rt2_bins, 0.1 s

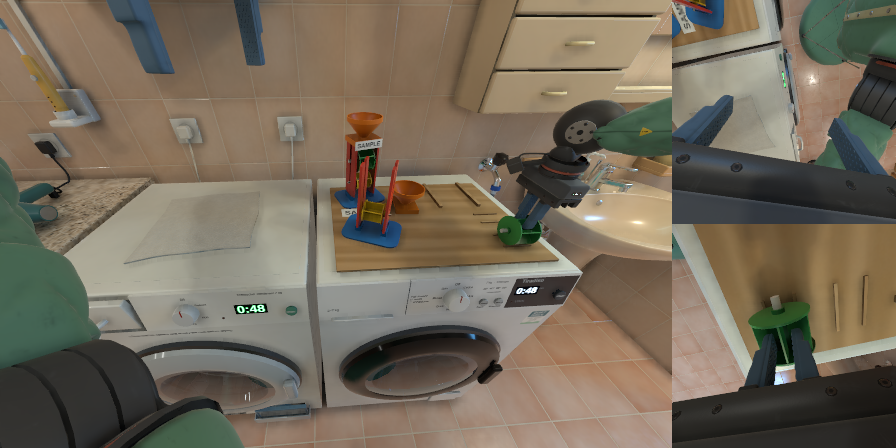R 695 -233 925, 3 1 -100, 91 41 3, 19. L 345 232 1241, 0 0 -100, -100 -1 0, 110. Head 21 37. Camera 140 31 1243, 74 28 -61, 36 -93 0

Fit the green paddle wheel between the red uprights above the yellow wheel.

0 128 128 128 128 127 128 255 128 128 128 128 128 128 0 128 128
